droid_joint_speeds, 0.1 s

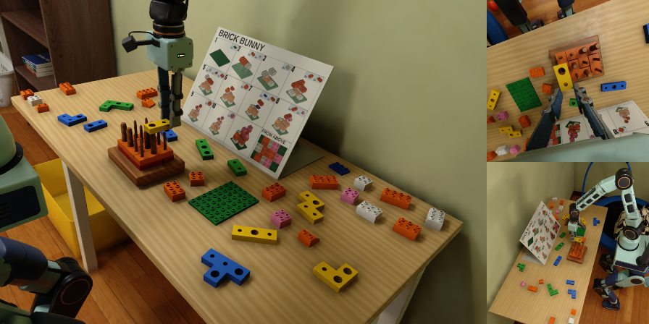R joints 20 19 28 121 -13 44 19, 425 34 146, -1 0 -100, 5 100 0, 28. Torso joints 294. Base. Camera -13 -661 539, 60 60 -53, 74 -67 7

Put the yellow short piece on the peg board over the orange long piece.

[-0.02, 0.03, -0.01, -0.01, -0.02, -0.01, 0.03, 0.86, 0.000, 0.000, 0.000, 0.00]
